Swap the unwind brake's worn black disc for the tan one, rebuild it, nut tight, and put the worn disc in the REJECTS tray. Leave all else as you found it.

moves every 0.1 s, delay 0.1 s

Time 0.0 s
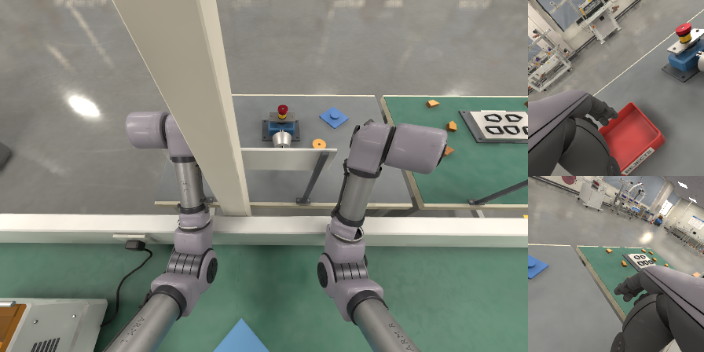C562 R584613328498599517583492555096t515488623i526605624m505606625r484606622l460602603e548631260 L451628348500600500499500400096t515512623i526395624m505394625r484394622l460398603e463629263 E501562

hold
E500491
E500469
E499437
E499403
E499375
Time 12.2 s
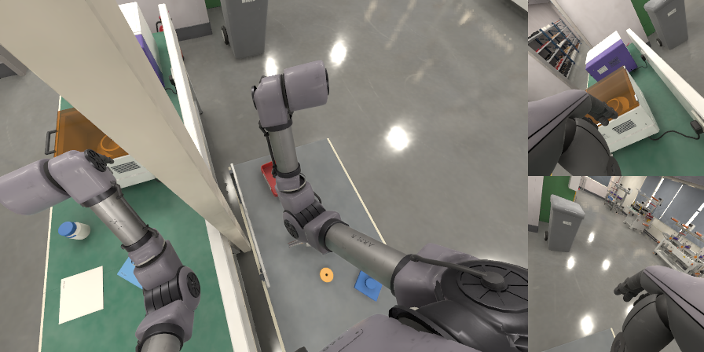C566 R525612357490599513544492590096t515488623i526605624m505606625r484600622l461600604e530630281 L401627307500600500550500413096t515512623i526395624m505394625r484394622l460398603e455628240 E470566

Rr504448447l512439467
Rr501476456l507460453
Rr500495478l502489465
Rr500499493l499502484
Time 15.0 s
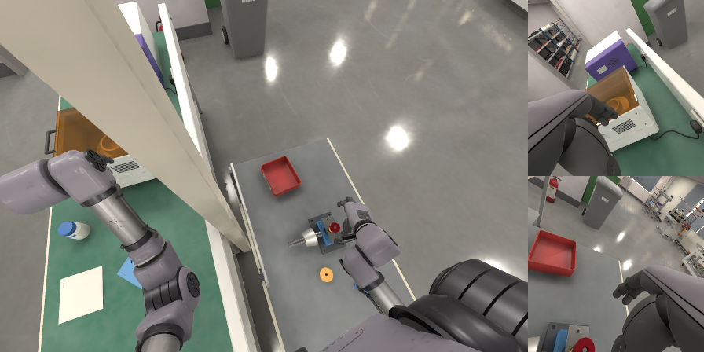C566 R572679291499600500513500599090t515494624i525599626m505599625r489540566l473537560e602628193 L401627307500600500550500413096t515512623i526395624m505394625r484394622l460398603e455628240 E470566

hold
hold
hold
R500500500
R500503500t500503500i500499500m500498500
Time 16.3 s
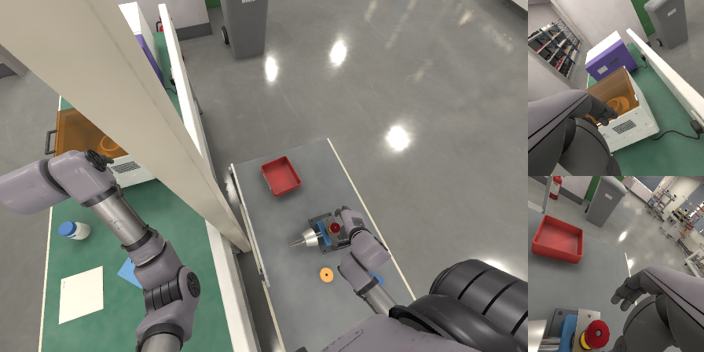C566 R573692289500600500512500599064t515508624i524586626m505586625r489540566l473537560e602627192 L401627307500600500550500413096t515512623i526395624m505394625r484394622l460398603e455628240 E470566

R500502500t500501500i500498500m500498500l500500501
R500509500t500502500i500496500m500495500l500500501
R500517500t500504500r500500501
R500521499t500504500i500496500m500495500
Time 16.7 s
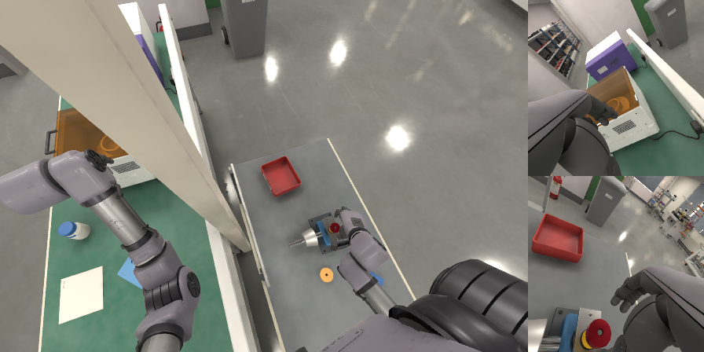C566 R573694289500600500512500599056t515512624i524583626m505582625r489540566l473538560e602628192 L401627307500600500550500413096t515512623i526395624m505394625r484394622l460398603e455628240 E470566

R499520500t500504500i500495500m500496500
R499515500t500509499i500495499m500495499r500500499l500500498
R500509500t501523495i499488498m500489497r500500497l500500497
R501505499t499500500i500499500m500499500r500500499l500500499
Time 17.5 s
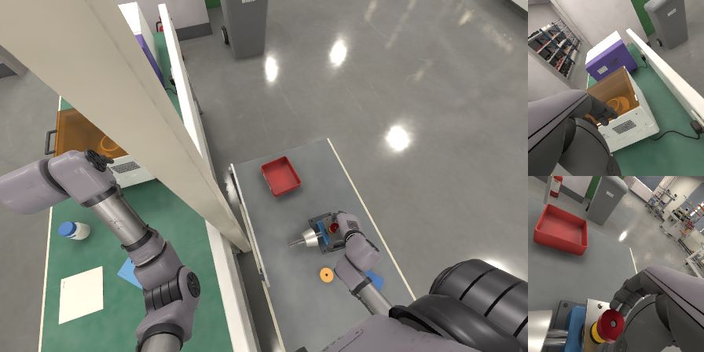C566 R573703289500600500512500599046t515516625i523577625m505577625r489540566l473538559e600630193 L401627307500600500550500413096t515512623i526395624m505394625r484394622l460398603e455628240 E470566

Rt500507500i499493500m500494500
Rt500510500i499490500m500491500
Rt500505500i500495500m500495500
Rt500505500i500499500m500495500
Rt501510498i500494499m500496499r500500499
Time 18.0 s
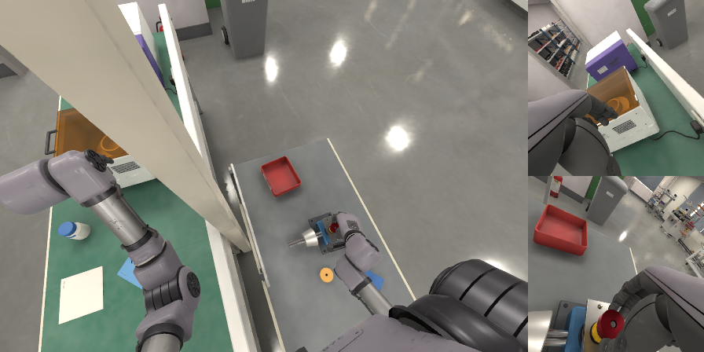C566 R572703289500600500512500599032t515523625i523571626m505570626r489540566l473538559e600630193 L401627307500600500550500413096t515512623i526395624m505394625r484394622l460398603e455628240 E470566

Rt502526492i499486496m500489496r500500497l500500498
Rt504539483i498478493m500482492
R500500500500497500500t505541481i498477492m500481491r500500497l500500497
R500500501500487500500i498476492m500480492r500500497
R500499501500475500500t506539482l500500498
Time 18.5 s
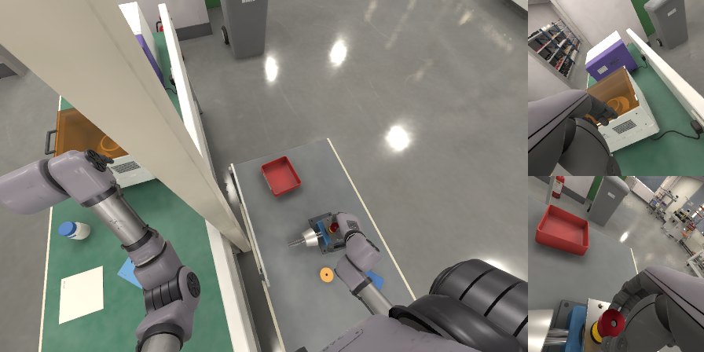C566 R572703289500600500508500600028t513526624i523570625m505568625r489540563l473538557e601629193 L401627307500600500550500413096t515512623i526395624m505394625r484394622l460398603e455628240 E470566

R500499501500465500500t506537484i498477493m500482493r500500497l500500498
R500500500500458500500t506533486i498480494m500484493r500500497l500500498
R500500500500456500500t506529489i499483495m500486494l500500498
R500500500500455500500t505525492i499485496m500488496r500501497l500501498
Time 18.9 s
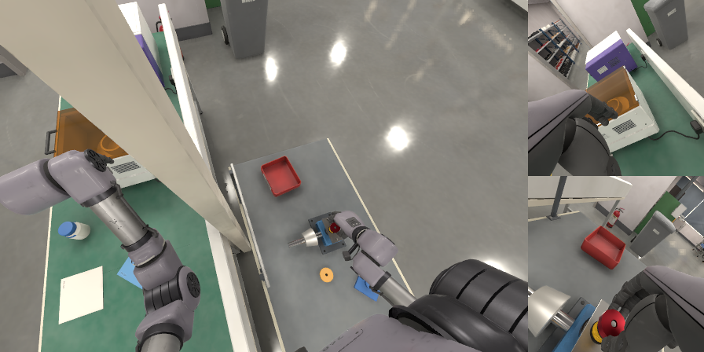C566 R572703289500600500458500591028t513526624i523570625m505568625r489540559l473538554e616624200 L401627307500600500550500413096t515512623i526395624m505394625r484394622l460398603e455628240 E470566

R500500500500455500500t504523493i499486496m500490496l500501498
R500500499499455501500t503522494i499486497m500490497l500501498
R500500499499454501500t503521494i499487497m500491497r500501499
R500500499499454500500t504523493i499486496m500490496r500502499l500501499
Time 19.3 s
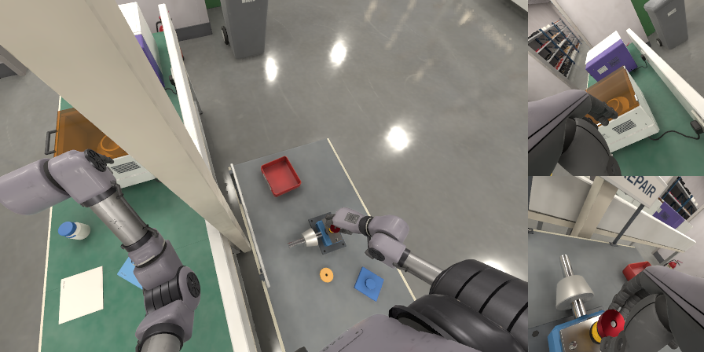C566 R572703289500600501411500546029t514525624i523570626m505568625r488541557l473539552e635614220 L401627307500600500550500413096t515512623i526395624m505394625r484394622l460398603e455628240 E470566

R500500499499455500500t504526492i499484496m500488496
R500500499499457500500t504530490i499482495m500486495l500501499
R500499498499464500500t505533487i498480494m500485494
R500499498499474500500
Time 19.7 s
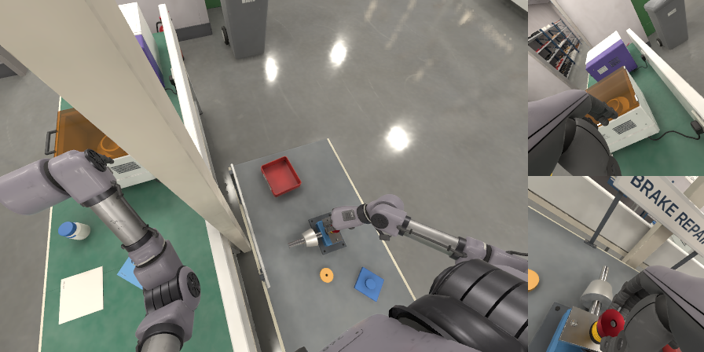C566 R572702289500600501401500485028t515525624i523570626m505568625r488543556l472540551e640610242 L401627307500600500550500413096t515512623i526395624m505394625r484394622l460398603e455628240 E470566

R501500498499486500500t505532488i498481494
R501500498499495500500
Rt505530489m500486494
Rt505528490i499483495m500487495
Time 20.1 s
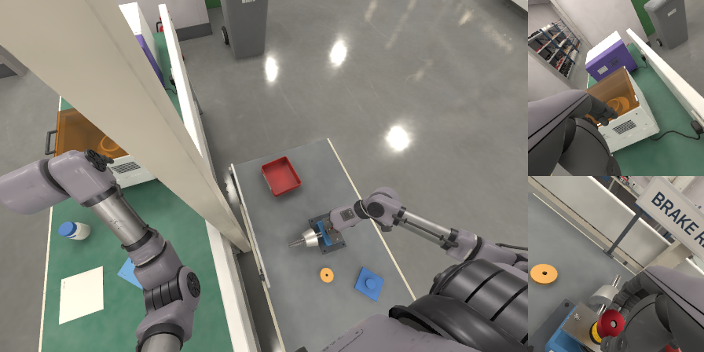C566 R572702289500600500406500467028t514525624i522570626m505568625r488543556l472540551e638613246 L401627307500600500550500413096t515512623i526395624m505394625r484394622l460398603e455628240 E470566

Rt504519495i499488497m500491497
Rt501506499i500497499m500497499
Rt500499500i500501500m500501500
hold
Ri500501500
Rt501500500m500501500
Rt500497500i500503500m500503500
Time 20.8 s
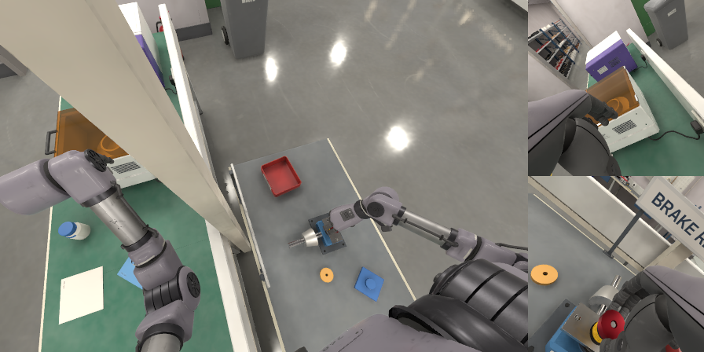C566 R572702289500600500406500467033t514523624i523572626m505570626r488543556l472540551e638613246 L401627307500600500550500413096t515512623i526395624m505394625r484394622l460398603e455628240 E470566

Rt501493500i501506500m500507500r500499503l500499503
Rt501490500i501508500m500511499r500497506l500499504
R500500500t501493500r500498507l500499504
Ri500502500m500503500r500498506l500499505
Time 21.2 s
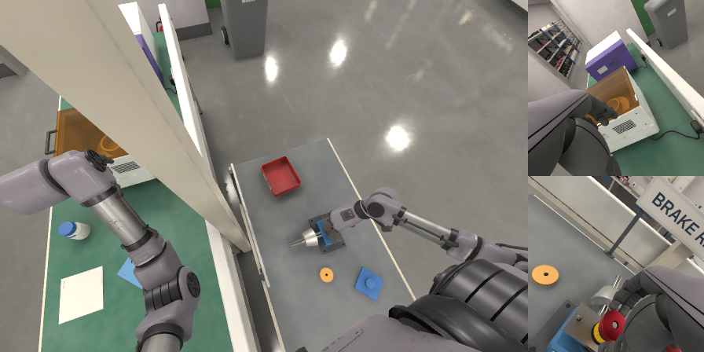C566 R573702289500600500406500467045t514517624i523577626m505577625r488542558l473539553e638613246 L401627307500600500550500413096t515512623i526395624m505394625r484394622l460398603e455628240 E470566

Rr500500504l500499504
Rr500500503l500499504
Rt500501500m500499500
Rt500501500
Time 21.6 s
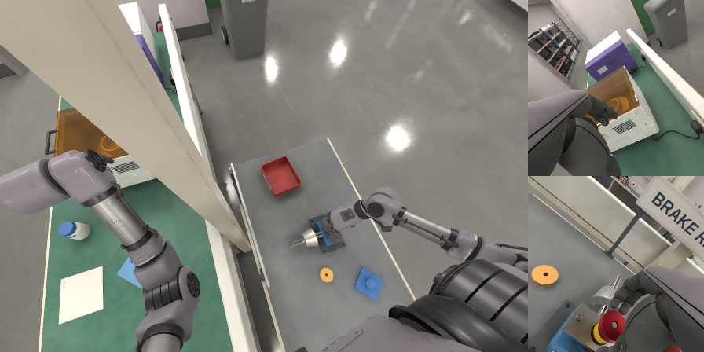C566 R573702289500600500406500467051t515514624i523579626m505580625r489540565l473538559e638613246 L401627307500600500550500413096t515512623i526395624m505394625r484394622l460398603e455628240 E470566

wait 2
R487501503500503500500
R476501505500506500500
R474500505500507500500
R481499503500506500500
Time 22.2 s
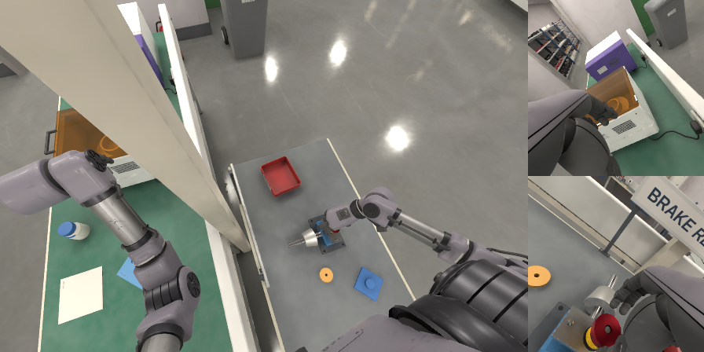C566 R568703290500600500404500471054t515510625i523579626m505580625r489540566l473538559e634619242 L401627307500600500550500413096t515512623i526395624m505394625r484394622l460398603e455628240 E470566

R484500497500507500500t502509500
R486500492500507500500t504511500
R491501486499507500500t507512500
R497501483499507500500t510512500
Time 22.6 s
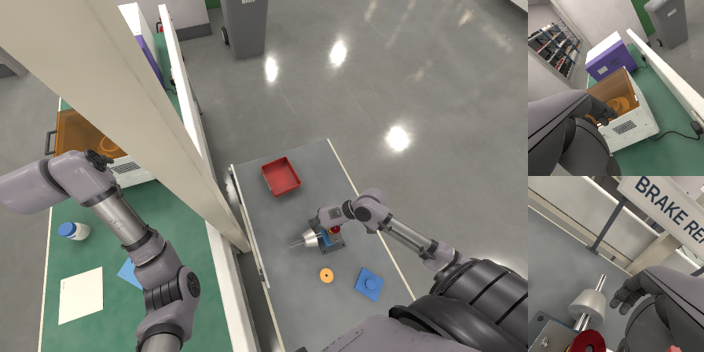C566 R561702291500600501402501480056t508509624i523579626m505580625r489540566l473538559e629625237 L401627307500600500550500413096t515512623i526395624m505394625r484394622l460398603e455628240 E470566

R506501483499508500500t512506500
R512502486500508500500t510498501
R515502494500508500500t506493501
R516501499500507500500t502490502
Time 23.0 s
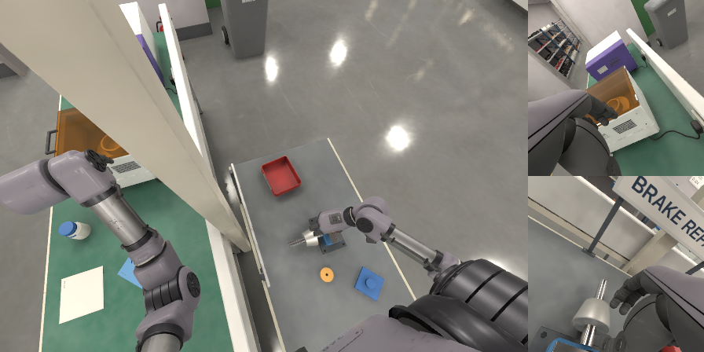C566 R561702285500600500401500490039t518526623i523579626m505580625r489540566l473538559e631622232 L401627307500600500550500413096t515512623i526395624m505394625r484394622l460398603e455628240 E470566

R515501506500507500500t499488502
R513501511500507500500t497487501
R508500516501506500500t496488501
R504500519501506500500t493490500
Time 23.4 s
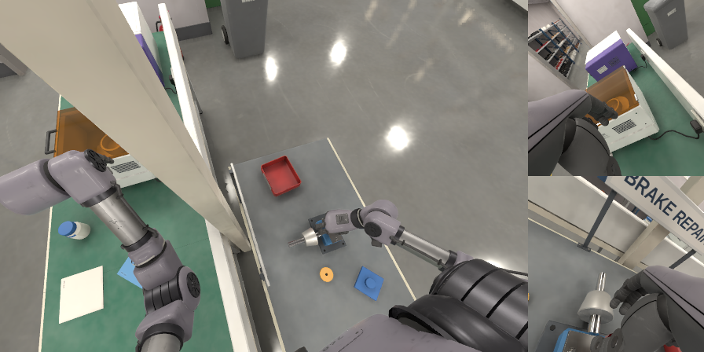C566 R567702286500600499400500501047t525518625i523579626m505580625r489540566l473538559e636616234 L401627307500600500550500413096t515512623i526395624m505394625r484394622l460398603e455628240 E470566

R497499518501506500500t492496500
R491499515501506500500t492502500
R487500509500506501500t491507500
R485499505500507501500t493511500
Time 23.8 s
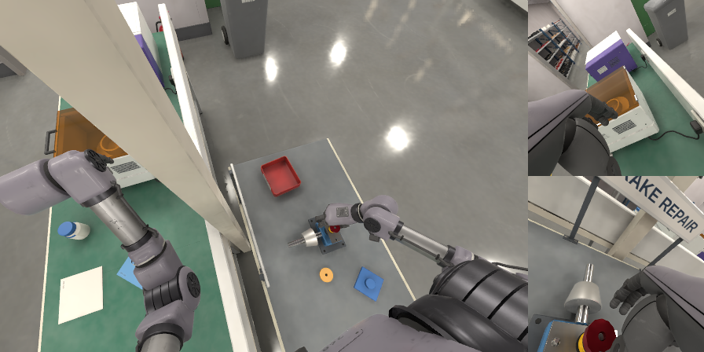C566 R567702292501600500400501510062t517502624i523579626m505580625r489540566l473538559e635617236 L401627307500600500550500413096t515512623i526395624m505394625r484394622l460398603e455628240 E470566

R485499499500507500500t497515500
R487500493500507500500t503516500
R491500487500507500500t508515500
R497501484500508500500t509511500
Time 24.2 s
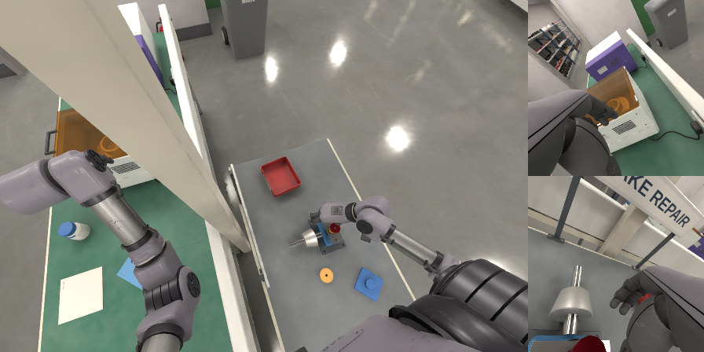C566 R561702294500600500402500518053t504512623i523579626m505580625r489540566l473538559e630623231 L401627307500600500550500413096t515512623i526395624m505394625r484394622l460398603e455628240 E470566

R506501485500508500500t509502500
R511501488500508500500t508496501
R515501493499507500500t507490502
R517502498499507500500t504486502
